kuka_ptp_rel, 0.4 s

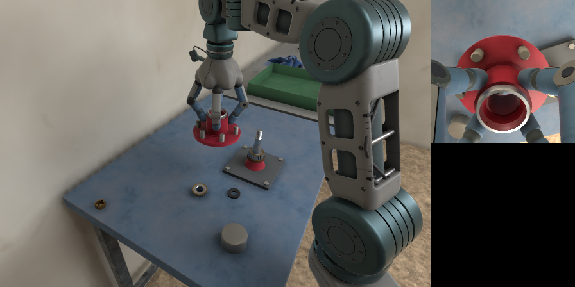R joints 37 -20 17 79 -3 84 130, 578 -211 199, 1 0 -100, -81 -59 -1, 51, tips 0 -35 156, 35 0 157, 0 35 157, -35 0 157. Torso joints 552. Base. Camera 212 233 534, 52 -62 -59, -76 -65 2

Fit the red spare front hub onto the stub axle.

PTP_REL {A1 4.88, A2 3.17, A3 -2.85, A4 0.41, A5 4.23, A6 2.52, A7 -5.02}
GRIP(35.9)
